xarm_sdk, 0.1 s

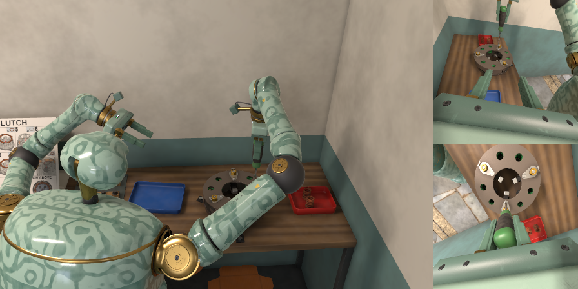R 544 -344 270, -2 3 -100, 99 11 -2, 29. L 494 9 286, 0 -91 -42, -100 0 0, 52. Base. Camera -515 -482 991, 81 21 -55, 26 -97 2
right.set_servo_cartesian([543.9, -343.6, 269.7, -179.1, -1.8, 96.5])
right.set_gripper_position(223)
left.set_servo_cartesian([493.9, 9.3, 285.5, 180.0, -65.0, -90.0])
left.set_gripper_position(405)
base.move(0.0, 0.0, 0.0)

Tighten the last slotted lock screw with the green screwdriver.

right.set_servo_cartesian([541.2, -344.7, 266.6, -180.0, -2.0, 96.4])
right.set_gripper_position(0)
left.set_servo_cartesian([494.3, 9.4, 285.4, 180.0, -65.1, -90.0])
base.move(0.0, -0.1, 0.0)
